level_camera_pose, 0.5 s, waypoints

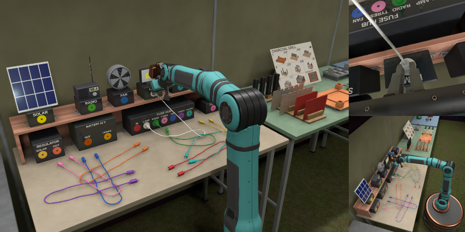R -101 613 1505, -38 67 63, -86 0 -52, 12. Base. Camera 819, 0 45 89, 100 1 0
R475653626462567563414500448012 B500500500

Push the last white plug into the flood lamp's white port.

R475653626462567563414501448028
